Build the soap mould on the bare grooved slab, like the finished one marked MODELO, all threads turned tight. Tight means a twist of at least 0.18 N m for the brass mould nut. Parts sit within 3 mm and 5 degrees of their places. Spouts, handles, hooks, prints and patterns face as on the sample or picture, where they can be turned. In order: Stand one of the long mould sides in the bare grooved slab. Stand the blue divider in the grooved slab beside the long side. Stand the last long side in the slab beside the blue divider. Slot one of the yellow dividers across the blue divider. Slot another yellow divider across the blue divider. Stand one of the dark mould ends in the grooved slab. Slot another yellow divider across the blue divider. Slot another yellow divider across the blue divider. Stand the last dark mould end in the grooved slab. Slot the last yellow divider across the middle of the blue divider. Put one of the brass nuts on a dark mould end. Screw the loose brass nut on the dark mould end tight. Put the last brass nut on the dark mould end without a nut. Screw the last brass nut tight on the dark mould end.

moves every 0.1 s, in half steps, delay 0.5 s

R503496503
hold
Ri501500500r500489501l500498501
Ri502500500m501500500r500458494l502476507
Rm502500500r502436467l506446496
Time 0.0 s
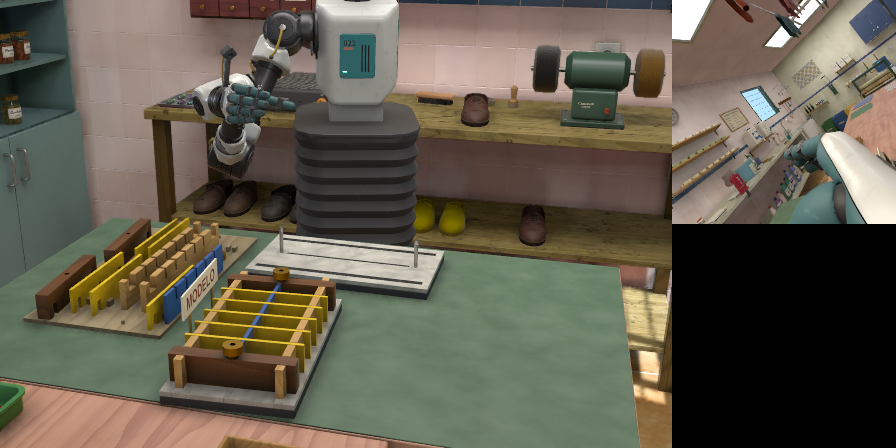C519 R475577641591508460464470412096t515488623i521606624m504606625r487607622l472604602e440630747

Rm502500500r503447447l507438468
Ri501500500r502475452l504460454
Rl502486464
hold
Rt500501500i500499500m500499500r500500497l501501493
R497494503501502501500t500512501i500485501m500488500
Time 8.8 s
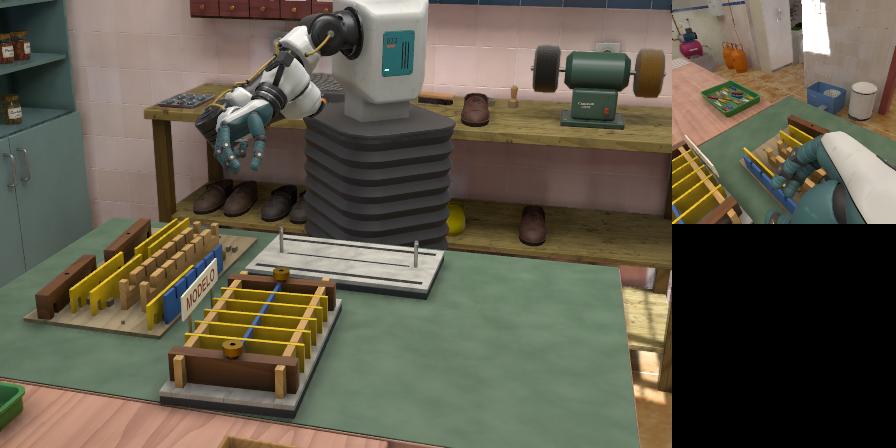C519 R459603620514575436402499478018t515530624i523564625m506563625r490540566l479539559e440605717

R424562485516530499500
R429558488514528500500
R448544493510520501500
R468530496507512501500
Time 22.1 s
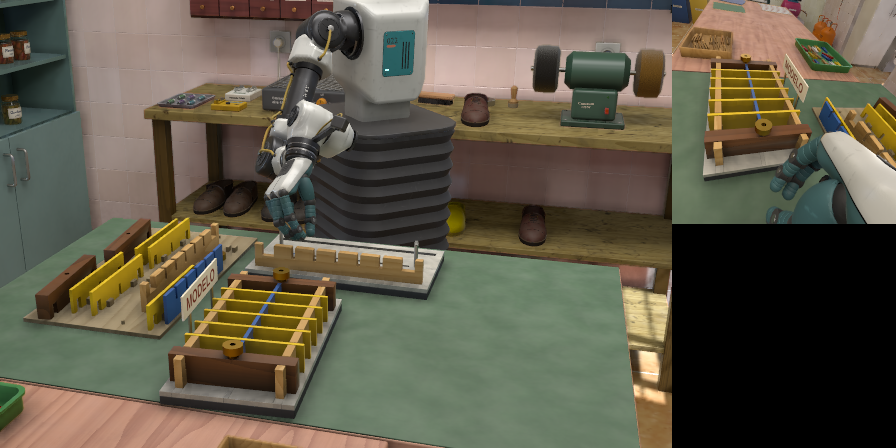C519 R487630611528591469427500431012t515533625i523561625m506561625r490540566l479539560e473625712

R448496501499538501500
R446496500500538500500
R446498500500538500500
R446498500500538500500
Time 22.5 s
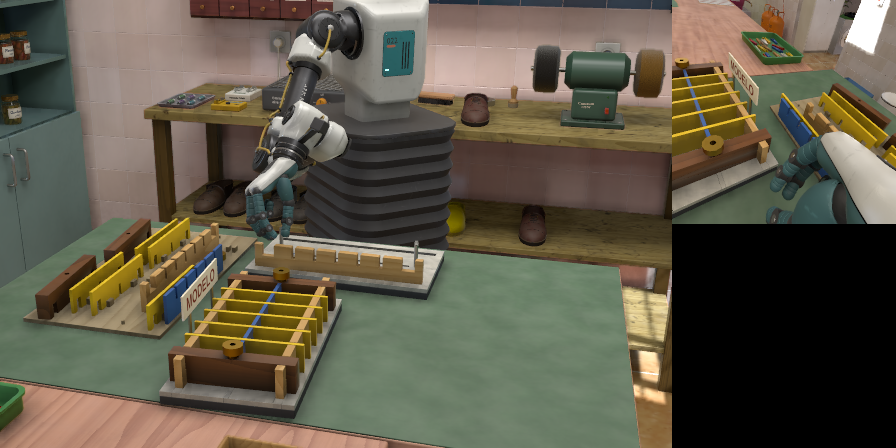C519 R474630610519591462411500455012t515533625i523561625m506561625r490540566l479539560e471623711

R448500501500538500500
R449500500499538501500
R449504500499538501500
R453506501500534500500
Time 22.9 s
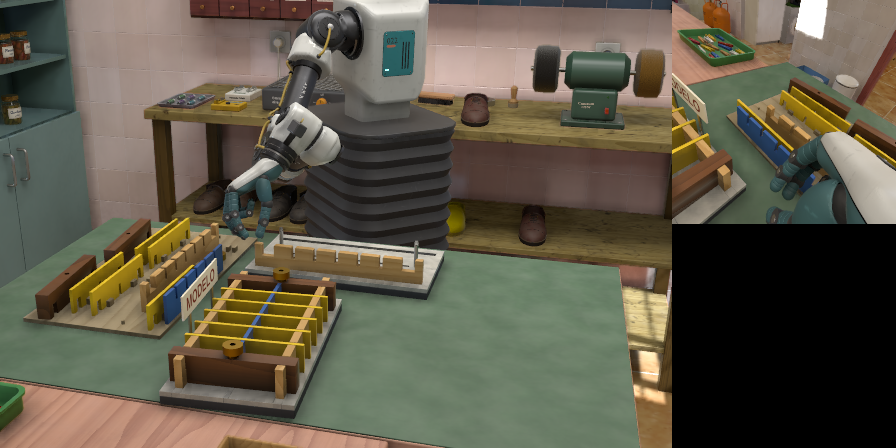C519 R463630610508590458402500481012t515533625i523561625m506561625r490540566l479539560e471621708

R463504500500526500500
R477502500499518501500
R489498503499510501500
hold
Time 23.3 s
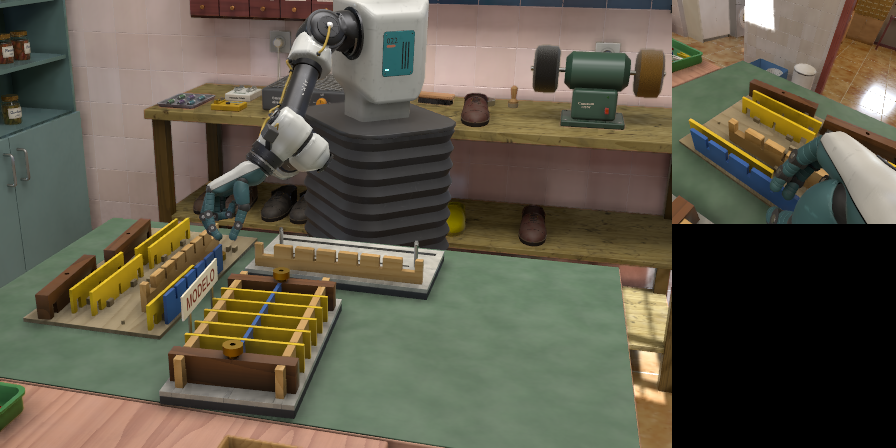C519 R451631609496590457400499508012t515533625i523561625m506561625r490540566l479539560e472617704

hold
hold
R501498501
hold
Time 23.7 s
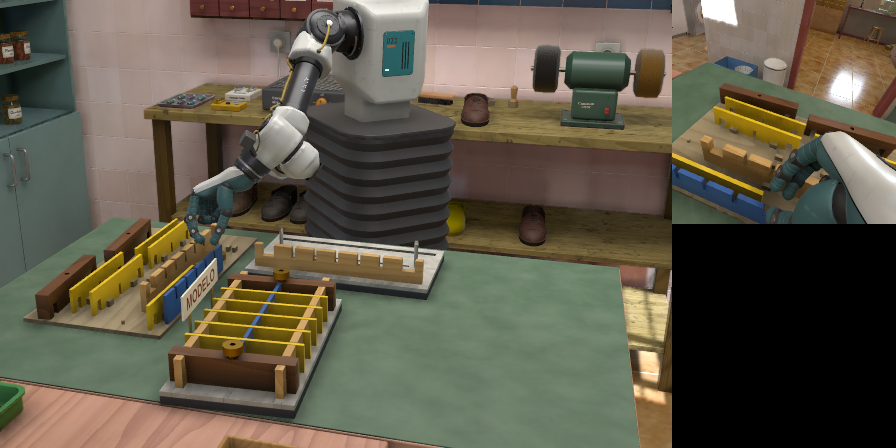C519 R443633609488590458403499526012t515533625i523561625m506561625r490540566l479539560e473614700

Re501490501
Re501482504
R501496504e503476506
Re504474507
Re507468507
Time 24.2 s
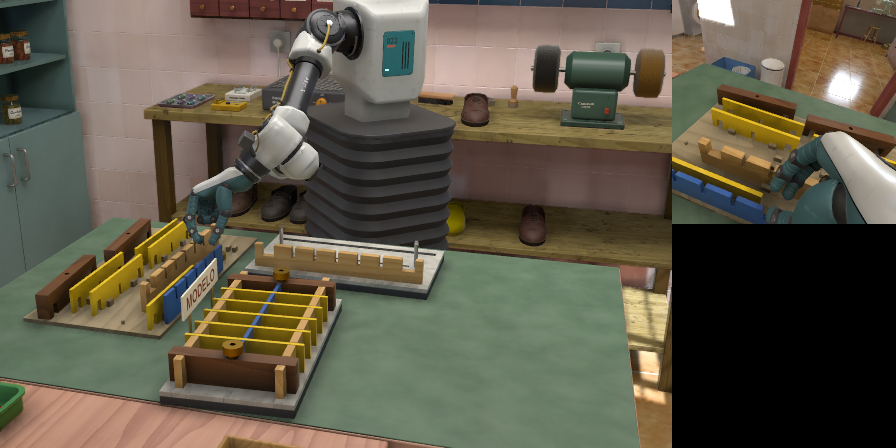C519 R443633609488590458403499526012t515533625i523561625m506561625r490540566l479539560e473614700

Re507464507
Re507462507
Re508460506
Re508458503
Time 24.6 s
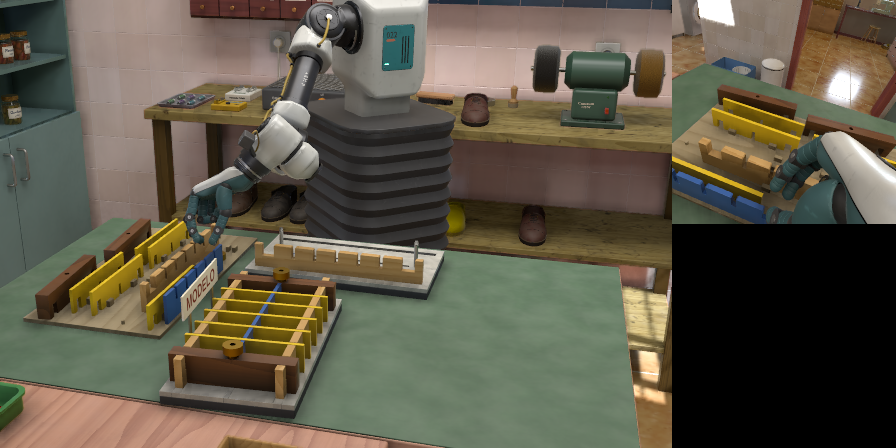C519 R443633609488590458403499526012t515533625i523561625m506561625r490540566l479539560e474611701

Re508460503
Re507464501
Re507466501
R501496501e506470500
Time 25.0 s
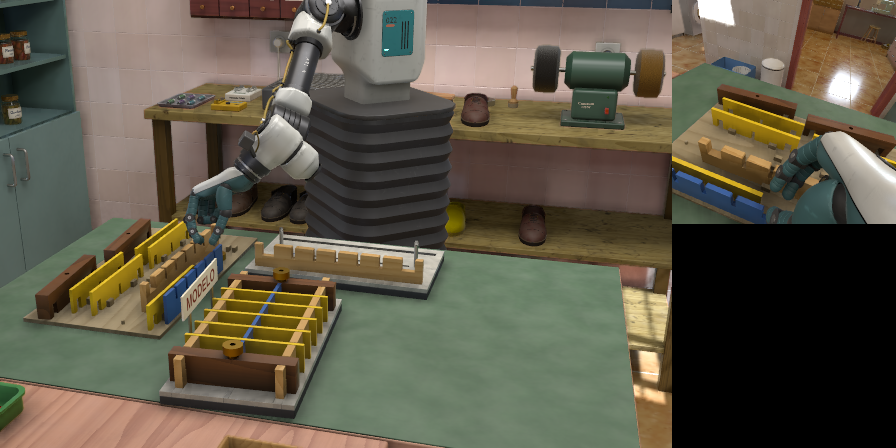C519 R443633609488590458403499526012t515533625i523561625m506561625r490540566l479539560e475604702

R501494501e504476499
Re501484499
hold
hold
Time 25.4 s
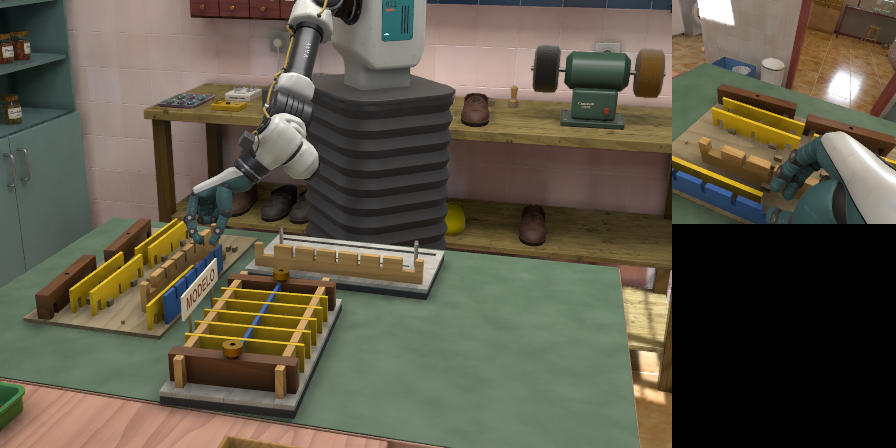C519 R443633609488590458403499526012t515533625i523561625m506561625r490540566l479539560e477596703

hold
hold
hold
R499504504499500499500
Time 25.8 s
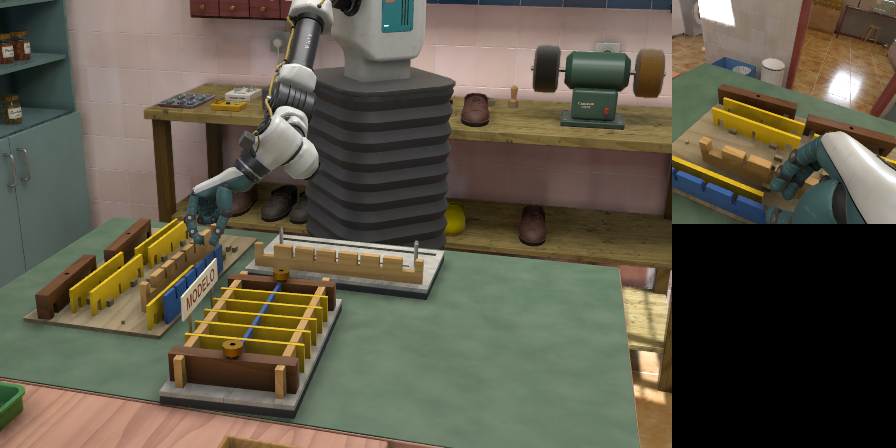C519 R443633609488590458403499526012t515533625i523561625m506561625r490540566l479539560e479592704

R497518503
R497526503
R500526503
R503522503
R503518503
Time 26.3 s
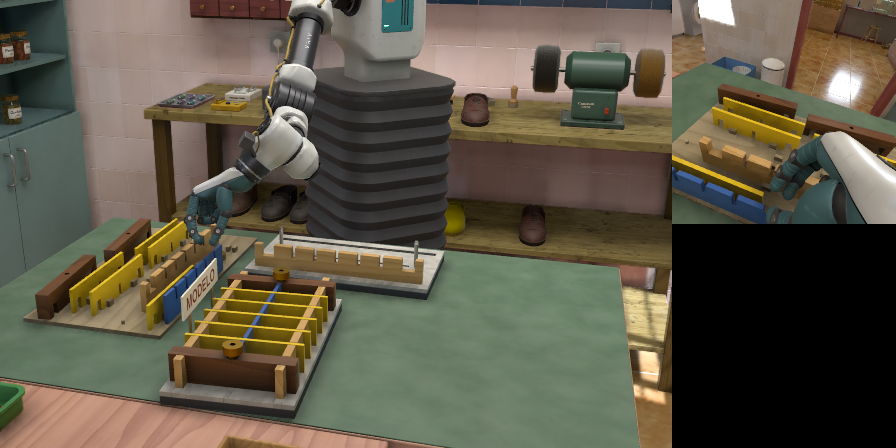C519 R443633609488590458403499526012t515533625i523561625m506561625r490540566l479539560e479592704

R503514503
R501510504
R500504503
hold
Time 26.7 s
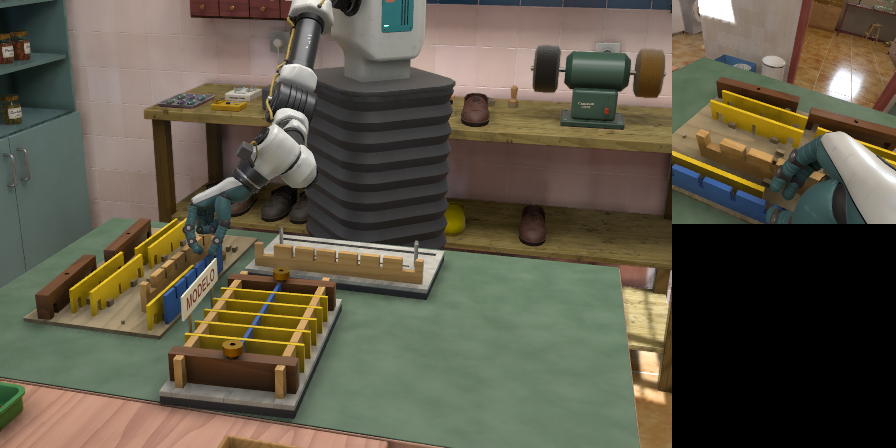C519 R443639609489590458403500526012t515533625i523561625m506561625r490540566l479539560e480592704

hold
hold
hold
hold
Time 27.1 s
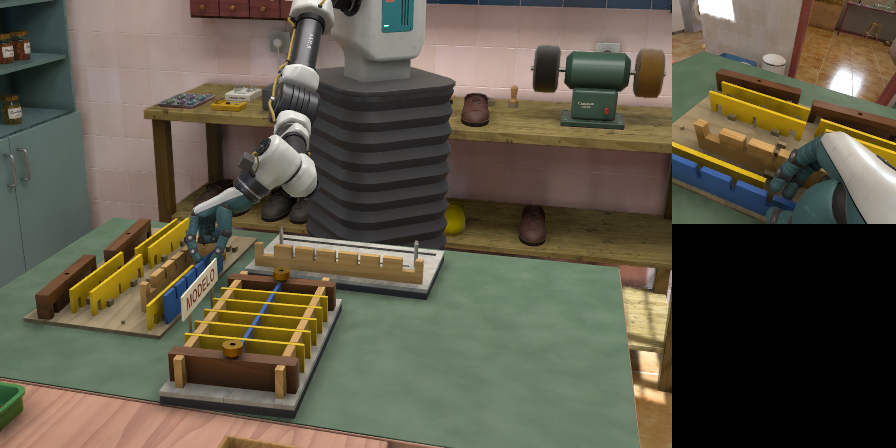C519 R443643609489590458403500526012t515533625i523561625m506561625r490540566l479539560e481592703

R500494506
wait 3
Rt500506500i500495500m500496500
hold
Rt500506500i500495500m500496500
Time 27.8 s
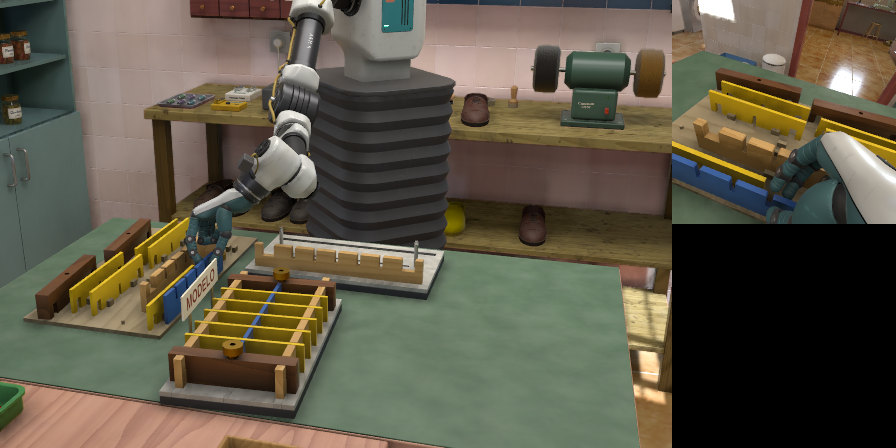C519 R443643609489590458403500526012t515533625i523561625m506561625r490540566l479539560e481592703

Rt500506500i500495500m500496500
Rt500501499i500499499m500496500
Rt500503499i500498499m501500500
Rt502516494i499493497m500495497r500500499l500500499
Rt504529488i497487495m499490494r500500497l500500497
